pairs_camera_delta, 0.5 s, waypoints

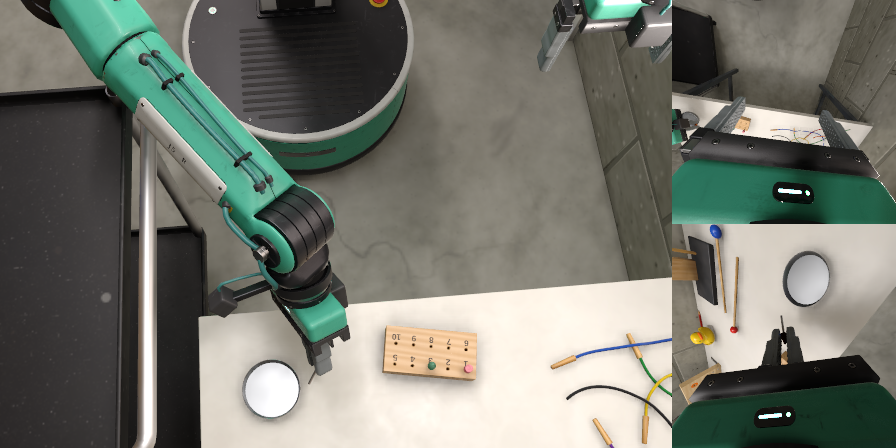R -21 167 832, 13 78 62, -49 -49 72, 9. L 280 -179 706, -1 32 95, 100 -8 3, 110. Camera 912, 1 -33 -95

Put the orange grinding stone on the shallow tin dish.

R: position x=-25 y=+9 z=+3 rotation rx=-2.7 ry=-19.4 rz=-10.4 grip=-2 | L: rotation rx=-0.1 ry=+0.1 rz=+0.0
